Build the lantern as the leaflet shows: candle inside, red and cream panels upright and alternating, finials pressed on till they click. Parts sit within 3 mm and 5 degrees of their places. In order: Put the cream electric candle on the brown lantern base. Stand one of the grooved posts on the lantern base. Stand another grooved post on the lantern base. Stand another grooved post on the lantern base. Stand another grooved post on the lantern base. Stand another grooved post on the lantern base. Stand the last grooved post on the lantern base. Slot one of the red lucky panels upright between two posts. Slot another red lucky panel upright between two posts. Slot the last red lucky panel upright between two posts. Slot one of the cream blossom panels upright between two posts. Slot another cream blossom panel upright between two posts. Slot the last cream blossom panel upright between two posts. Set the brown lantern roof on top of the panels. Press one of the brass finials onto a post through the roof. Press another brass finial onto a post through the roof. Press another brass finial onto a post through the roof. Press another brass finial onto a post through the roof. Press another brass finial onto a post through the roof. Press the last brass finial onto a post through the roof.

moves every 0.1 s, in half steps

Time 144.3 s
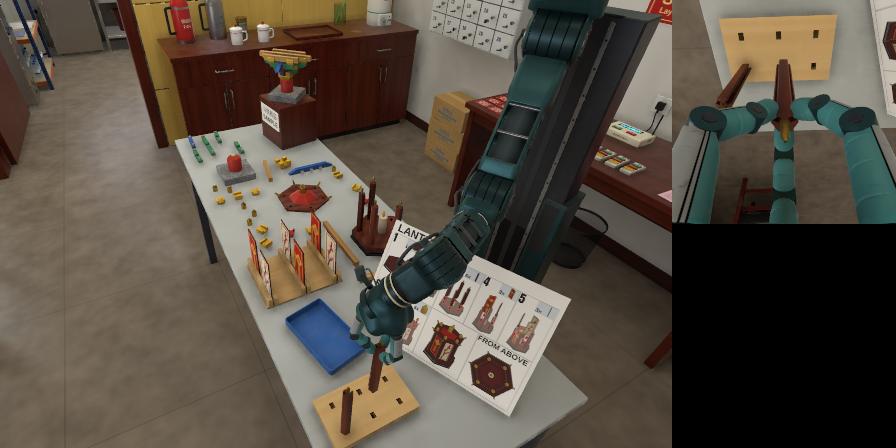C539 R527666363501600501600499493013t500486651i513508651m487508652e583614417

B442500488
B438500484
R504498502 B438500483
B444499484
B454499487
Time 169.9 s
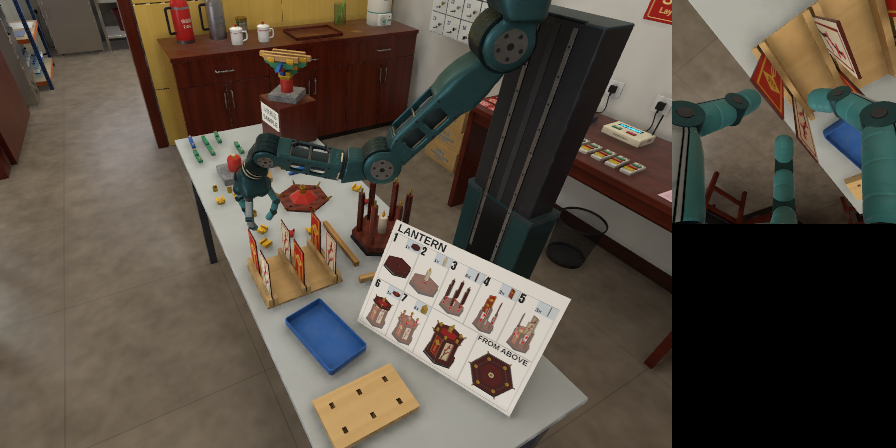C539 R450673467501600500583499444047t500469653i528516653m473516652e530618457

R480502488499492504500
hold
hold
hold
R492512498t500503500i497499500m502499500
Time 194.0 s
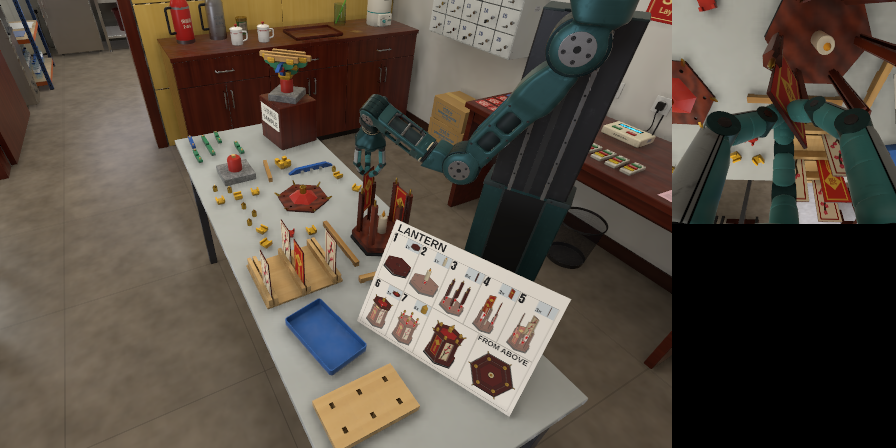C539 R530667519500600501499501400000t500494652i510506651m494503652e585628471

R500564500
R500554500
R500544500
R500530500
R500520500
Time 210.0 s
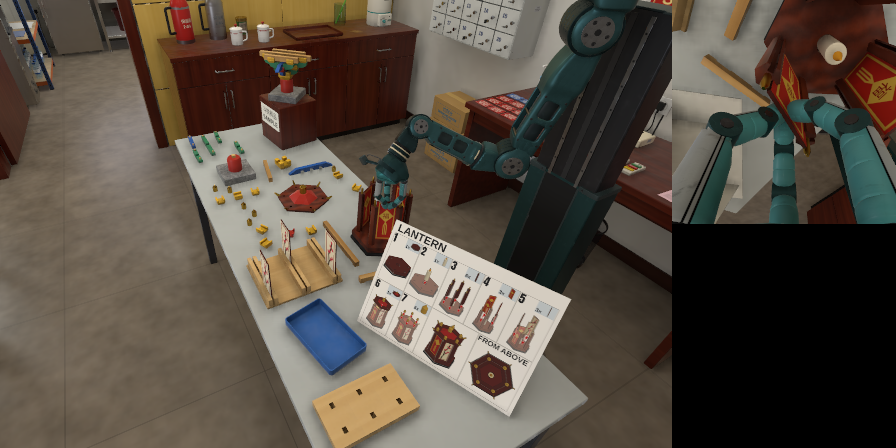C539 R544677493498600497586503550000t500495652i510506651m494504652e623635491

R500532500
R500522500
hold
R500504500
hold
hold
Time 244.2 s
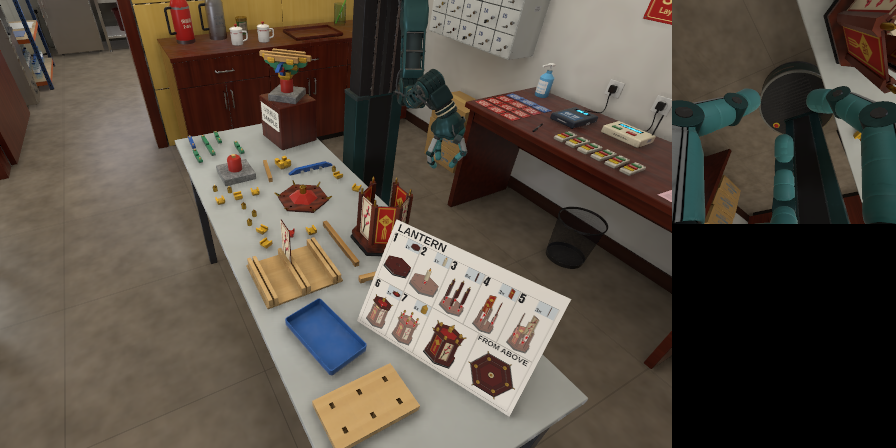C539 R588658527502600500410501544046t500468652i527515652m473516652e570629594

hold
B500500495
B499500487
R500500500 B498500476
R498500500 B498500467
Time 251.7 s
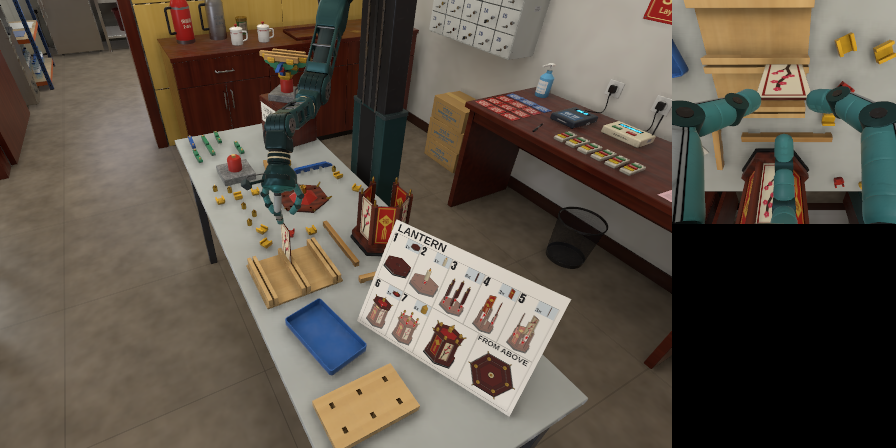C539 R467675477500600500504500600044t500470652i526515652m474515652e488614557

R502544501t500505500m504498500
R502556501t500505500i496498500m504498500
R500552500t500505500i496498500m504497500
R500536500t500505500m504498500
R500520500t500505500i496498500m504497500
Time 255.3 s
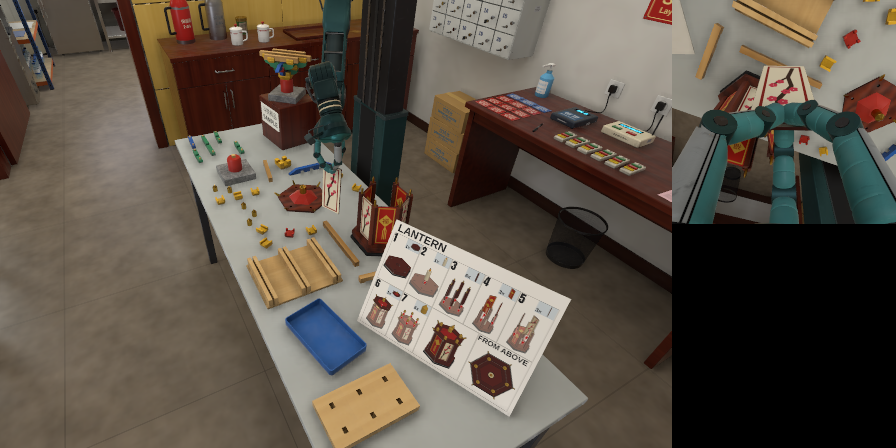C539 R504645495500600497458503591000t500494650i505503651m490506652e501624568

R609426561496458499500
R610438565497458497500
R610452572499458496500
R607478577501458496500
R602502578505458497500
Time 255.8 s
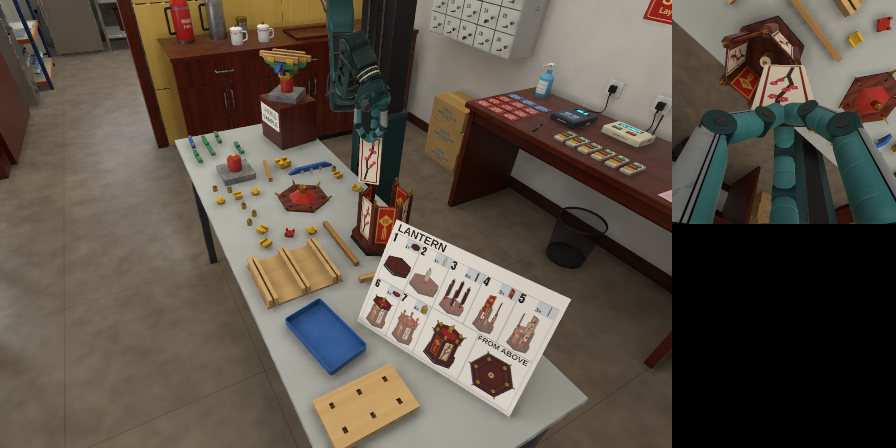C539 R532631512503600494428507570000t500494650i505503651m490506652e511625570

R584514570512462501500
R558516557515468506500
R532520532511480505500
R514524515506492502500
R503516503
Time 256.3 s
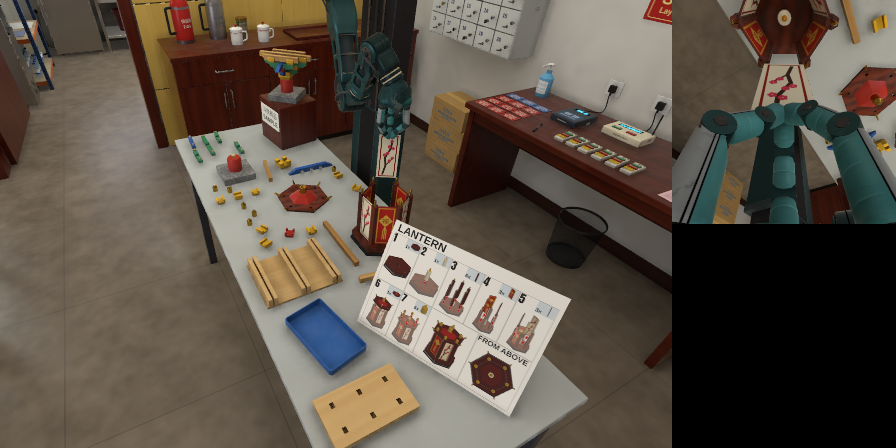C539 R545636525500600502415499552000t500494650i505503651m490506652e517627575

R500506500
hold
hold
R499504504
R498508506
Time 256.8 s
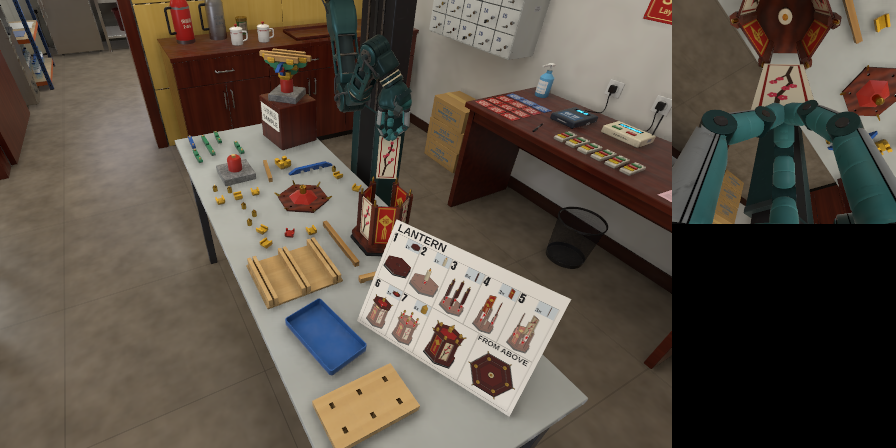C539 R545637525501600503415499552000t500494650i505503651m490506652e516627575

R499512504502498501500
R501516498504496501500
R501522496
R501524496502498501500
R501516498
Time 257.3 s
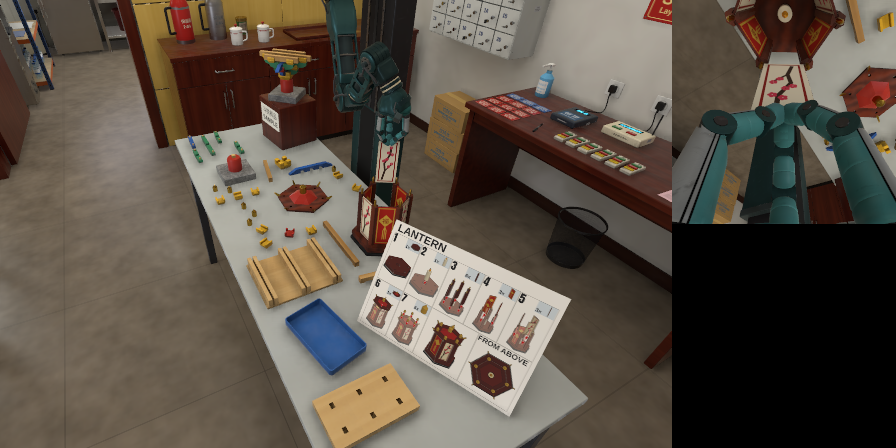C539 R545641525500600505414498550000t500494650i505503651m490506652e516628577

hold
R499500502
hold
hold
R500504500
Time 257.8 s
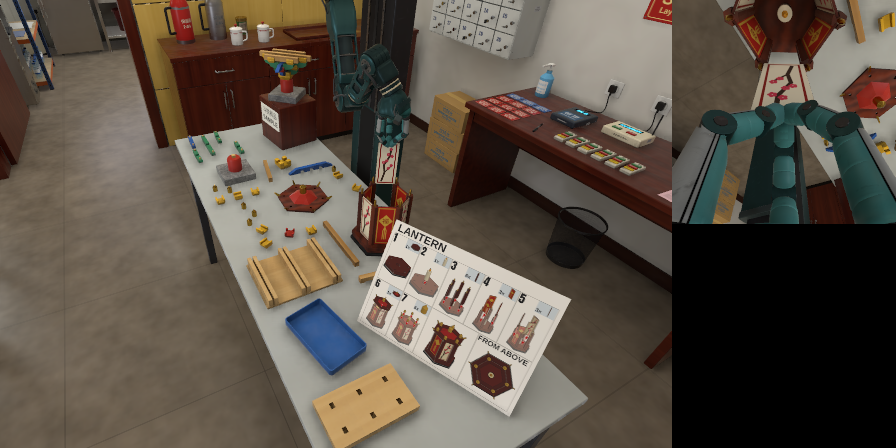C539 R545642525500600505413498550000t500494650i505503651m490506652e516629578

R500508500
R500510500
R500508500
hold
R500502500
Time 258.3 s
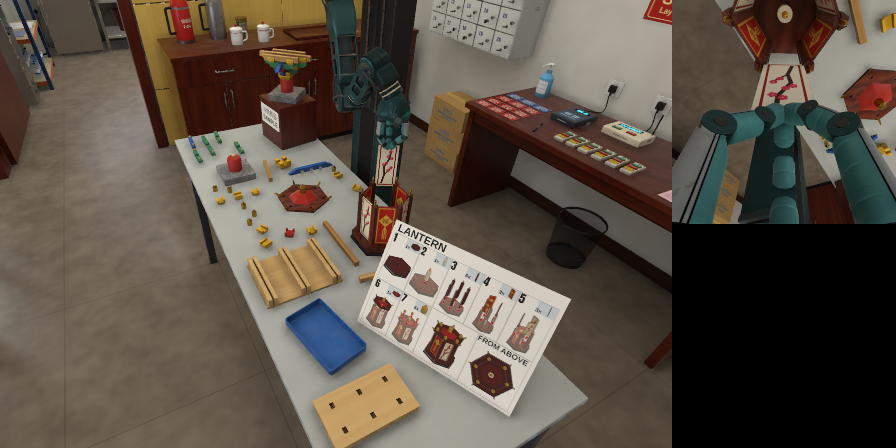C539 R545644525500600505413498550000t500494650i505503651m490506652e515629579

hold
hold
R500512500
R500524500499502502500
R499540502
R499552502
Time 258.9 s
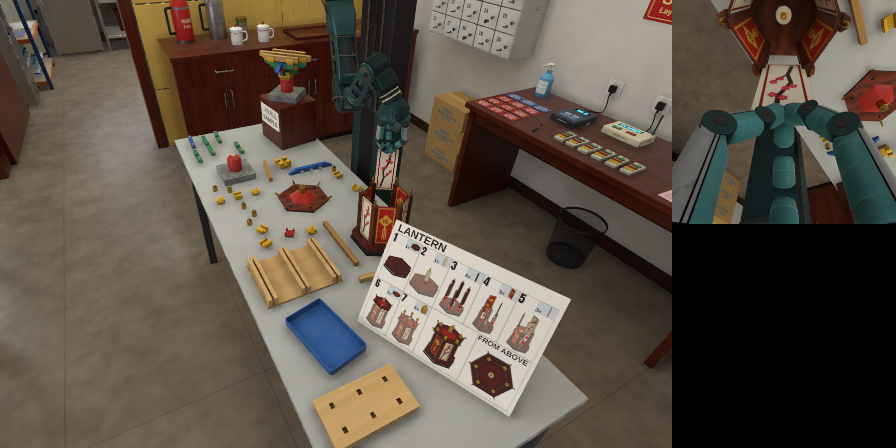C539 R545649525499600505414497551000t500494650i505503651m490506652e515630581

R500564500
R500568500
R500572500
R500572500
R500568500
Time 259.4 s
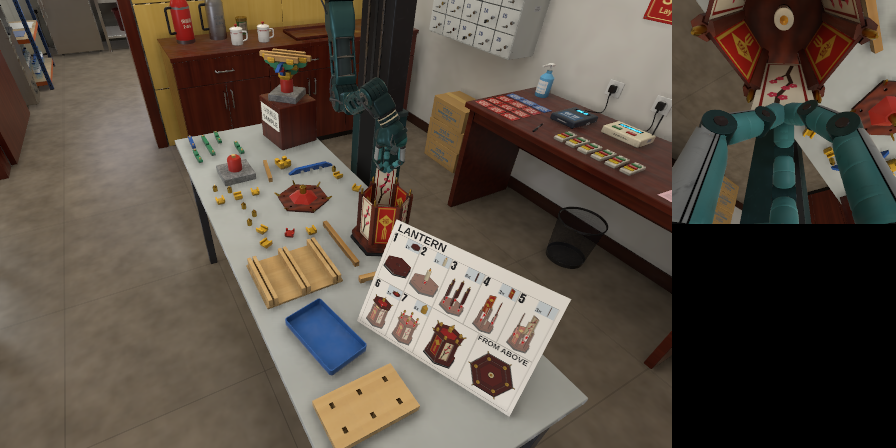C539 R545666525499600505414497551000t500494650i505503651m490506652e512633589

R499562502
R499552502
R500544500
R500532500
R500522500
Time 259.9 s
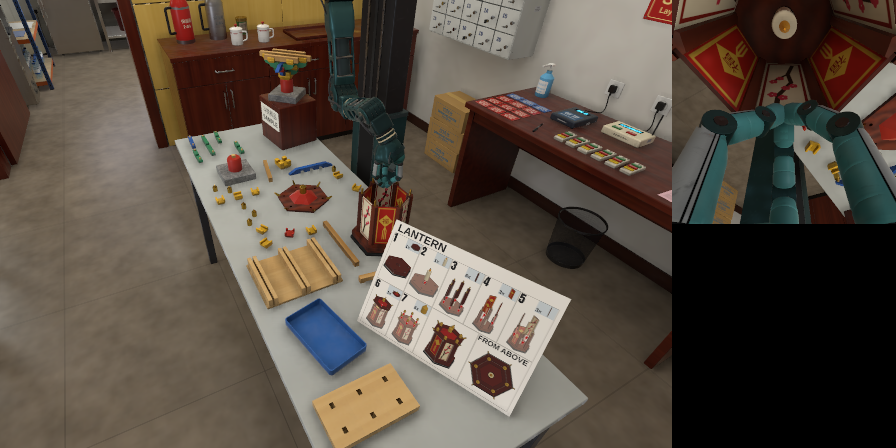C539 R545679525499600505414497551000t500494650i505503651m490506652e511634593

R499514502
hold
hold
hold
R501508502t500512492i482490486m522487484
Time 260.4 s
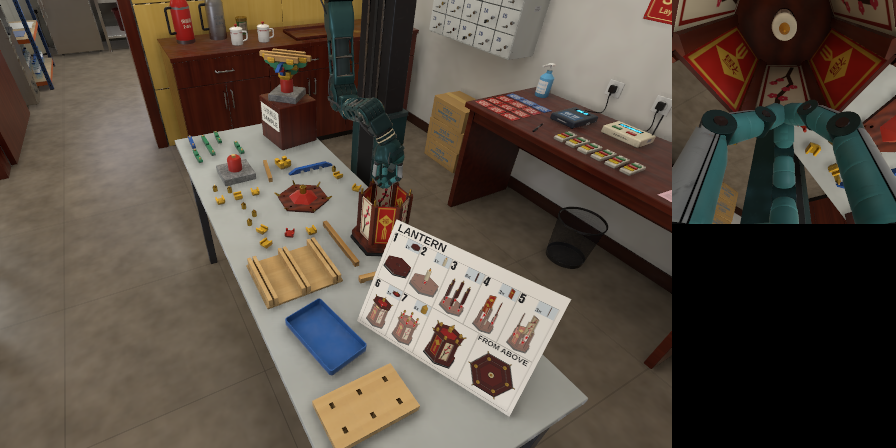C539 R545679525500600504414498551000t500494650i505503651m490506652e511634593

R501502502t500494499i500500496m504497494
R501500502t500475502i522512501m483510500
R500496500t500469503i524514502m476514501
R500482500t500473502i530517503m474515502
R500466500t500487500i516509501m486508500
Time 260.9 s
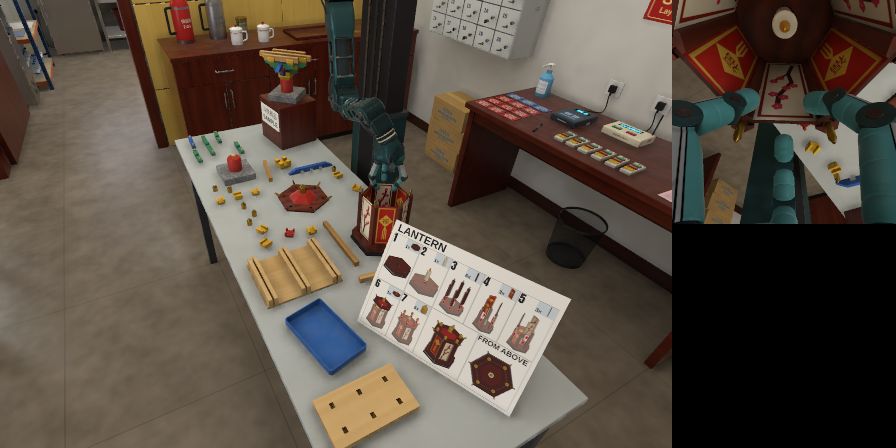C539 R545678525499600505414497551052t500464652i528516652m469518653e511634593

R500450500t500496500m495503500
R497442503i501501500
R483454514500498500500m501500500
R466478530498496499500
R443504554499492498500
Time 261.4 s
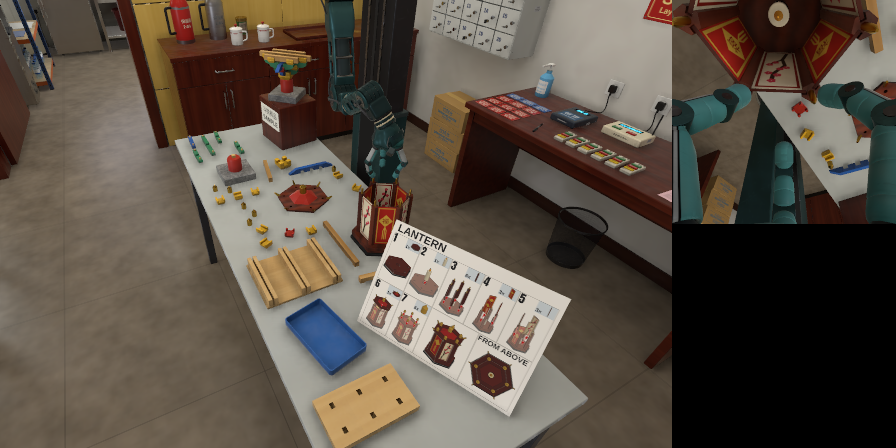C539 R542667528499600504413498550064t500460652i535520652m465520652e510634593

R422522573499492498500
R405538576499494498500
R395548567
R390554557500502500500
R389556551499506502500
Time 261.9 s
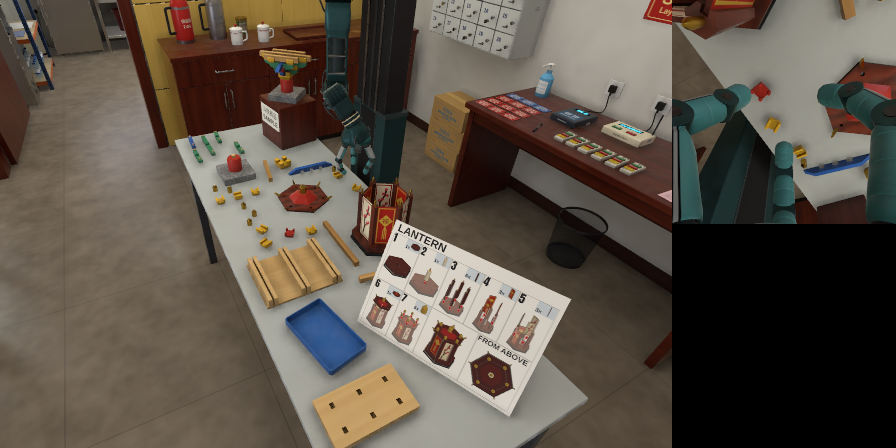C539 R518677545502600502411501546064t500460652i535520652m465520652e505637615

R387556550499508504500
R387554552501508504500
R388554557501508502500
R390554555499508502500
R400550550499508504500
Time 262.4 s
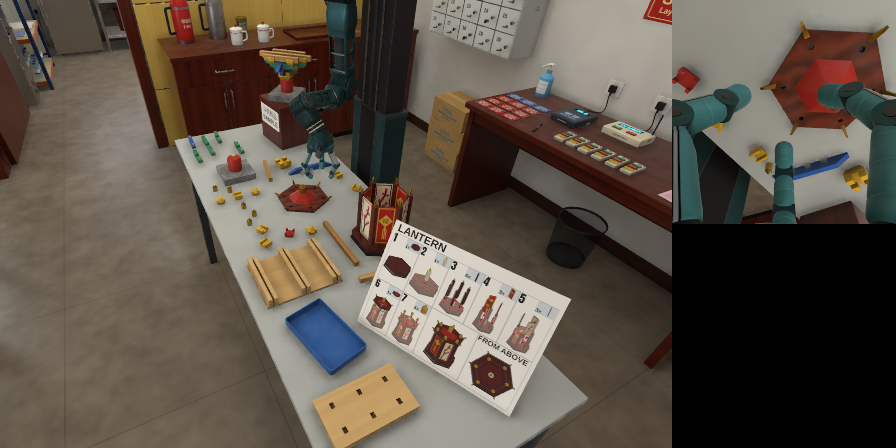C539 R490690559502600501415501553064t500460652i535520652m465520652e511636622

R413542541499506504500
R437528530501504504500
R459518519501504502500
R481508509
hold
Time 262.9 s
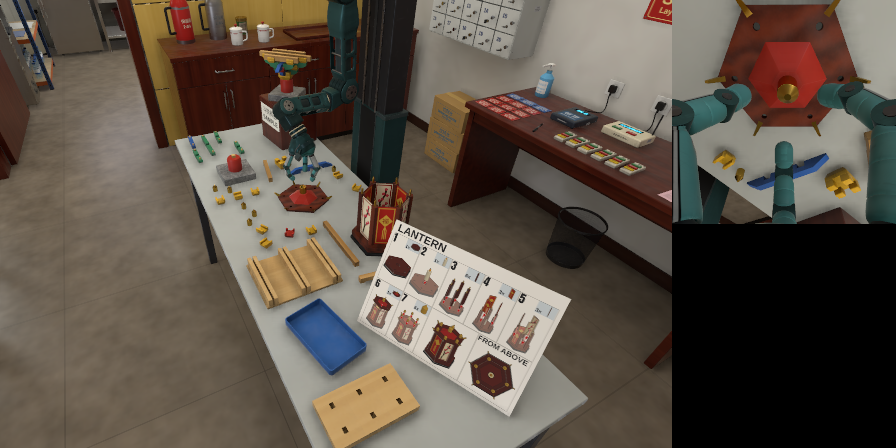C539 R476697566501600500417501556064t500460652i535520652m465520652e511636618

R498500499
hold
hold
hold
R498512501t500506500i496497500m504497500
R497528503t500511500i491495500m509495500
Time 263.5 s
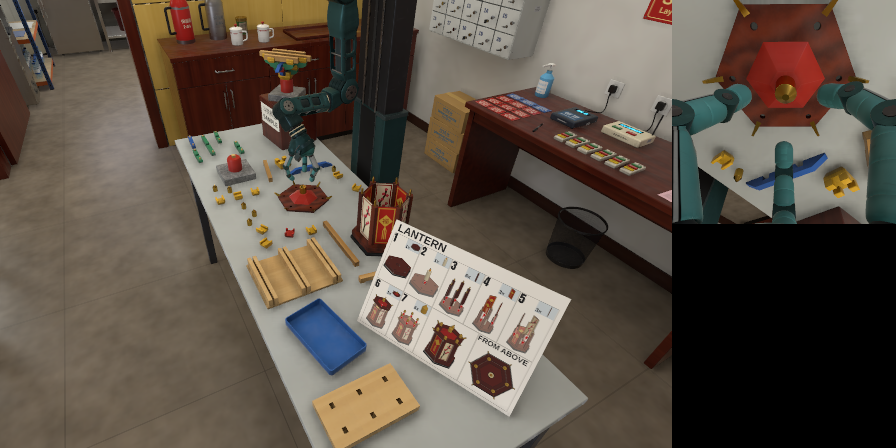C539 R475698566500600500417500556062t500461652i534520652m466520652e511636618

R499550504t500512500i490494500m510494500
R499562502t500512500i490494500m510494500
R499556502t500512500i490494500m510494500
R499538502t500512500i490494500m510494500
R500522500499498502500t500505500i490494500m510494500
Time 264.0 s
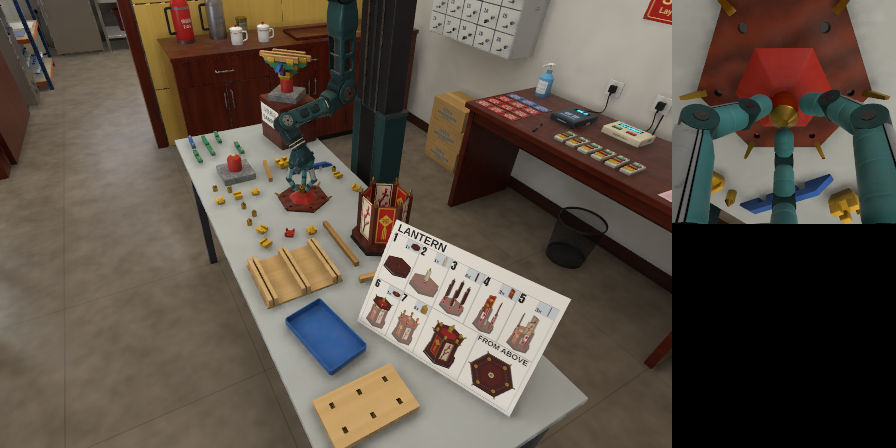C539 R475711567501600500417501556026t500480653i519511652m481511652e510637617

R500512500t500502499i498499499m502499499
Rt500510494i490494493m511494493
Rt500519489i479488485m522487484
Rt500524486i472484480m528484480
hold
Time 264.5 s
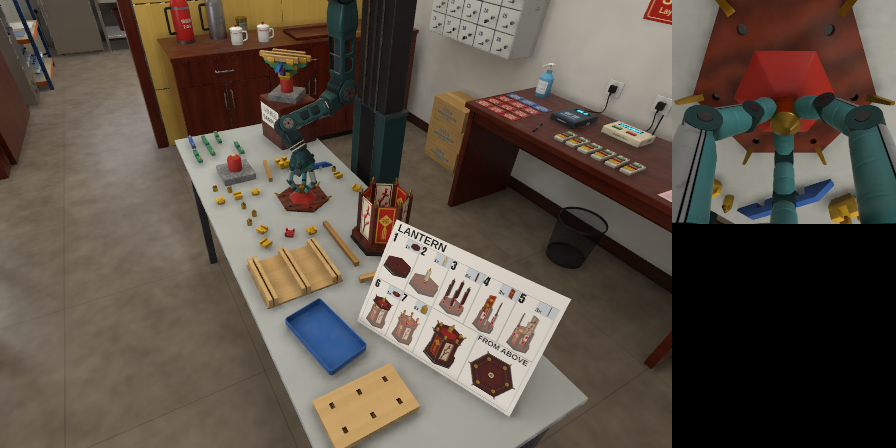C539 R475712567500600500417500556019t500483651i516509651m484509651e510637617

Rt500522487
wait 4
R500496500
hold
hold
R500498500
hold
R500496500
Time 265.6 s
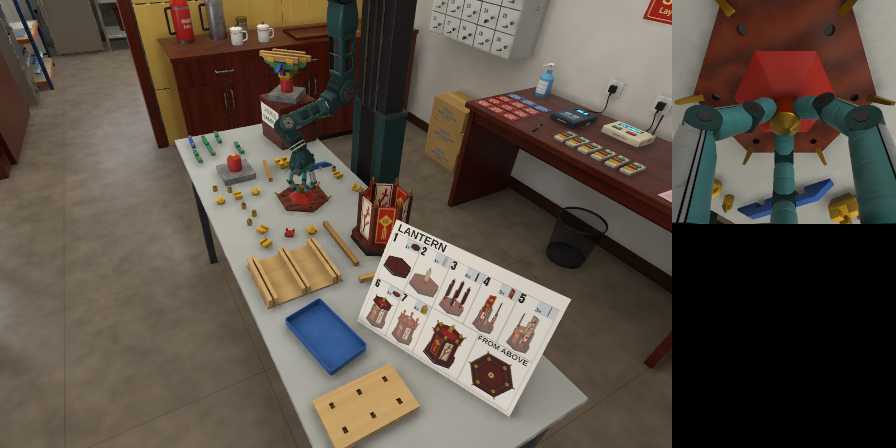C539 R475712567500600500417500556019t500484651i516509651m484509651e510637617

R500482500
R503462497
R513434485
R527408472500498500500
R542394456501496498500
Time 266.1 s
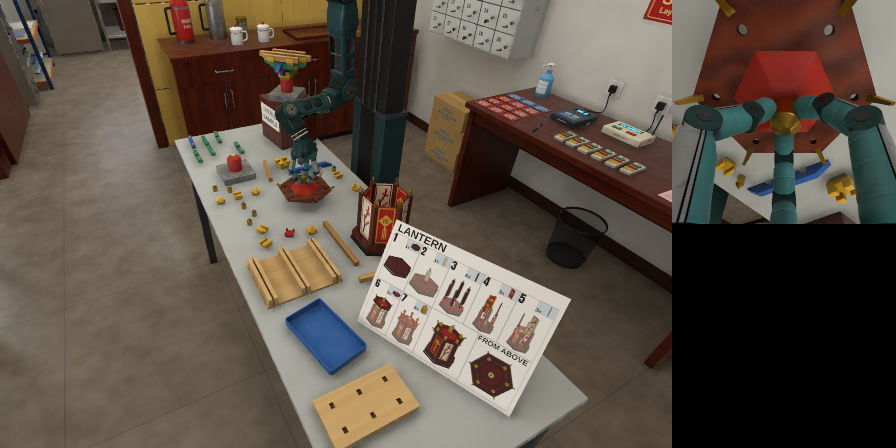C539 R479697563500600500416500555019t500484651i516509651m484509651e511636618

R554394443501494498500
R561394434501494498500
R565396434499496496500
R565394434498498493500
R565394436498498493500t500520488m527484480
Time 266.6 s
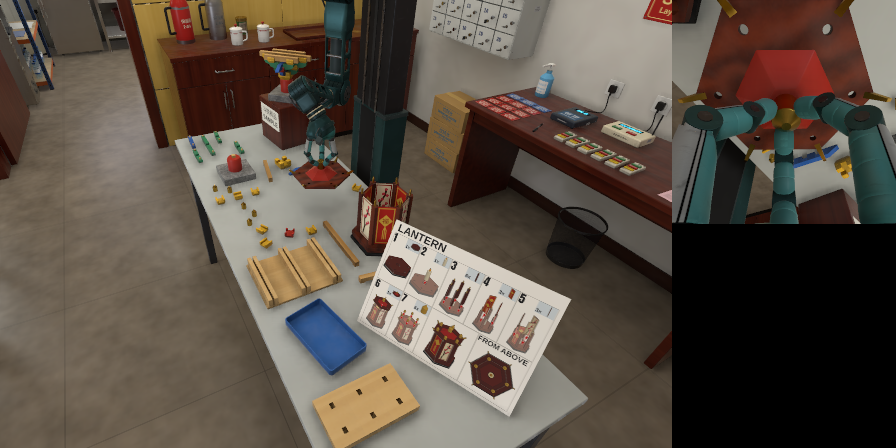C539 R495670546502600500414502552019t500484651i516509651m484509651e505637613

R567398436496498493500
R573406434496498493500
R582432432499498496500
R592460429
R605488426501500502500
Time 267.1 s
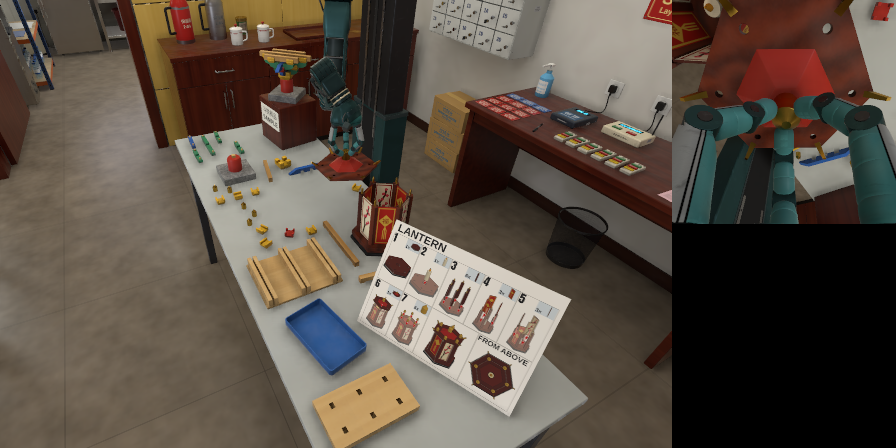C539 R516653529505600499414504550019t500484650i516509651m484509651e502635593

R612502424502500507500
R614506425
R609504428499502502500
R588506440499504502500
R565510456
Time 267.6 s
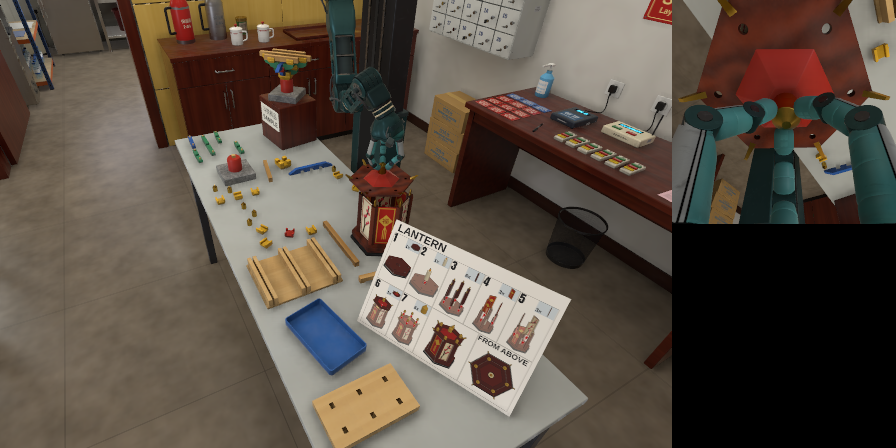C539 R542654512500600501414499551019t500484650i516509651m484509651e512629577

R536516475
R513520491
R501514498t500520490
R498506501
hold
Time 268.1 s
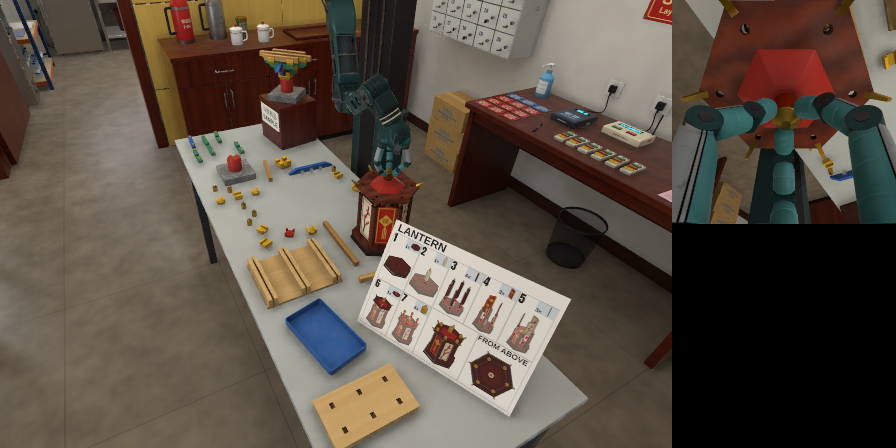C539 R545658510500600501414500552019t500484651i516509651m484509651e515628576

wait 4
R498498501
hold
hold
hold
R500500500
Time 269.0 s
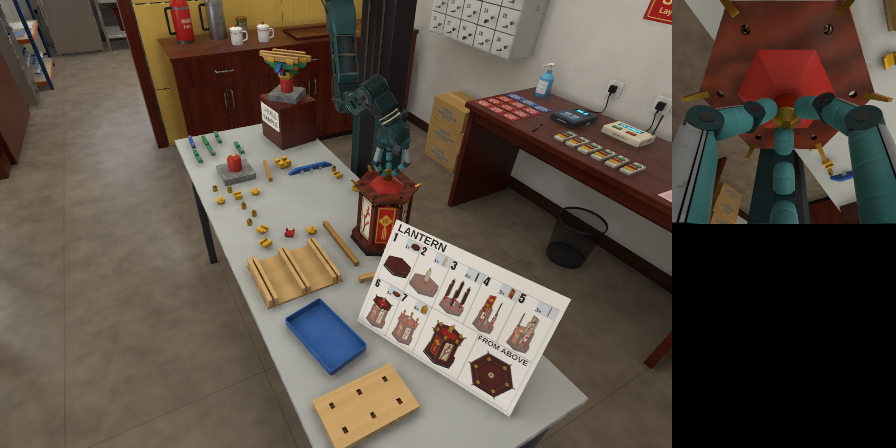C539 R545658510500600501414500552019t500484651i516509651m484509651e514628576

R502504501498502499500
R502506501
R500508500
R500508500
R499510502
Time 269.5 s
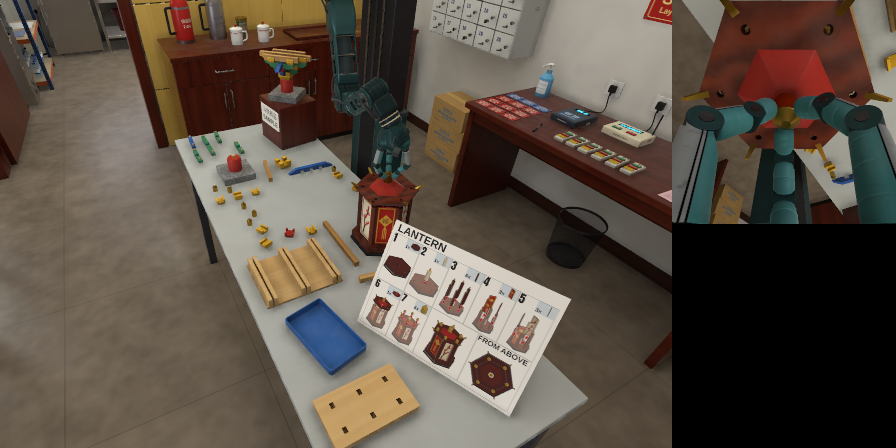C539 R545660509501600500415501552019t500484651i516509651m484509651e514629577

R499510502
R500510500
R500508500
R500510500
R500510500
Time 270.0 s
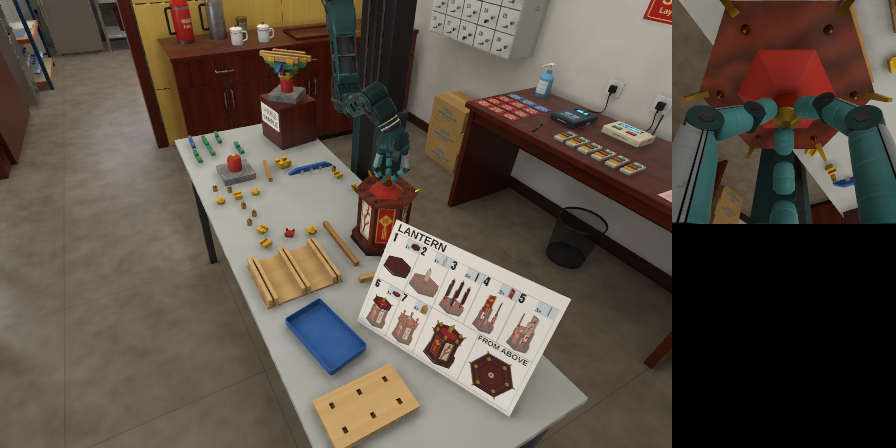C539 R545663509501600500415501552019t500484651i516509651m484509651e514629578

R500510500
R499506502
R499502502
Ri472485481m528484480
R500502500i472485481
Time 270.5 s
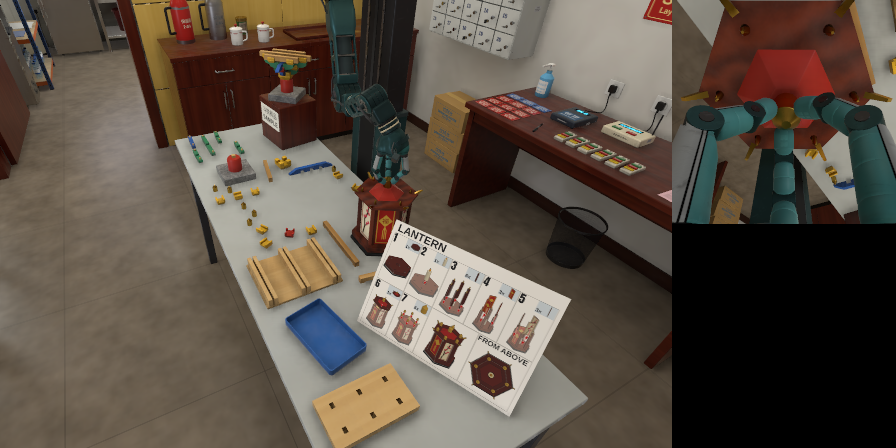C539 R545664509501600499415501552019t500484651i516509651m484509651e514629579

R500502500500500500500i472486481
Rt500510495i485492492m515492491
Rt500499500i499500500m501500500
Ri501500500m499500500
R500500500t500499500i501501500m499501500
R500490500t500498500i501501500m499501500
R500474500t500498500i502501500m498501500
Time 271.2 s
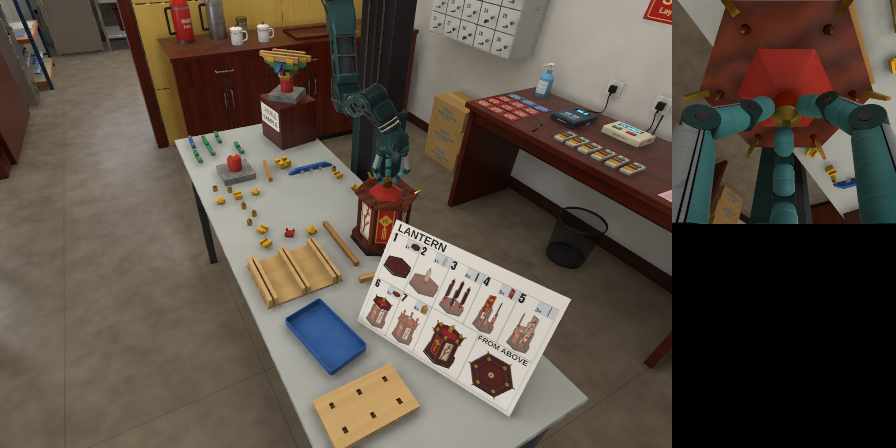C539 R545663509501600500415501552025t500481652i519511652m481511652e514629579

R498460499t500489500i508504500m493504500
R493454502500502500500t500484501i513507501m488507501
R472462504500508500500t500484501i513507501m488507501
R439476509499516498500
R406494516499526498500i504502500
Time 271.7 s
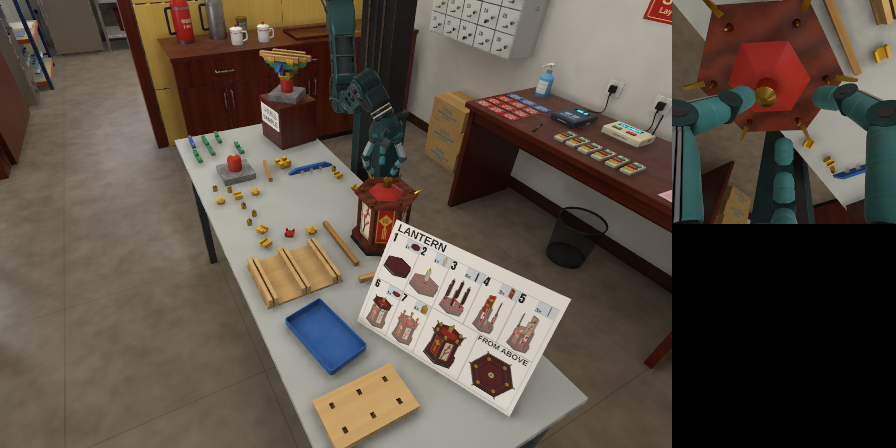C539 R537654511502600498419502559057t500463653i532519652m468518652e512629578

R381510523501532498500m498501500
R368522530501536498500t500499500
R365532534502538501500
R369540535502538501500
R373548536501538502500
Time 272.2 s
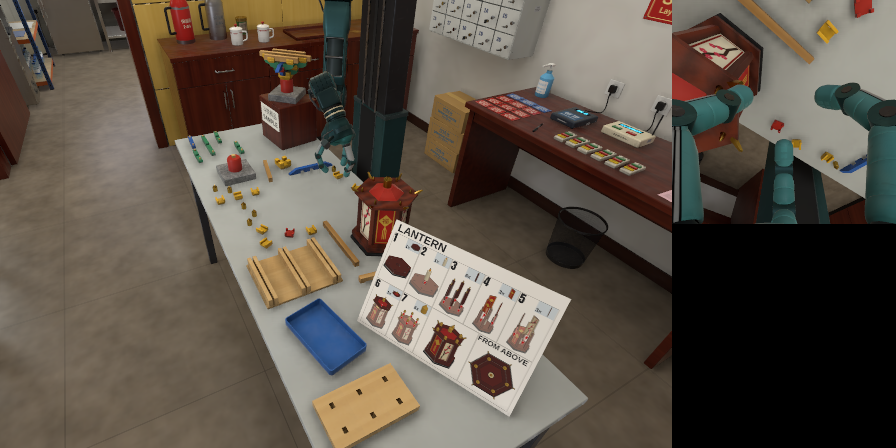C539 R504662519503600498442503582059t500462653i533519652m467519652e502634591

R377556537503536503500
R378564539503538503500
R380566540503538503500
R379568542503538503500
R381566542503536503500
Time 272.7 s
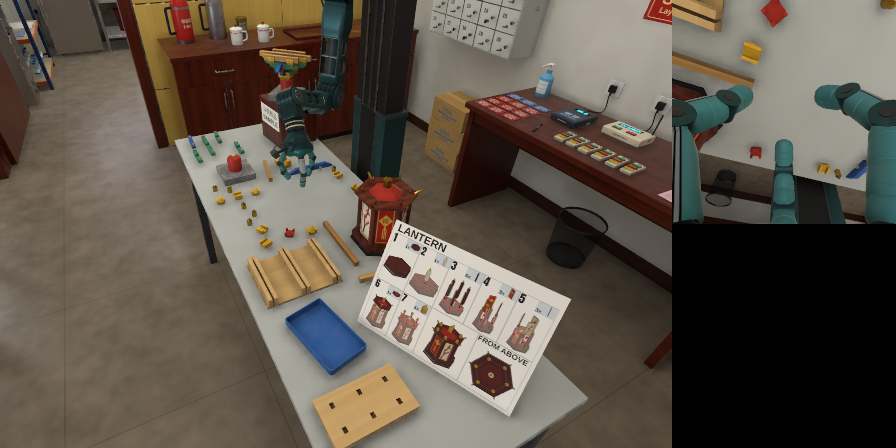C539 R473678529502600500473500596060t500462653i533519652m467519652e499636601

R381564542501536502500
R381564542501538502500
R381564544501538504500
R378564546501538504500
R380562546499538504500
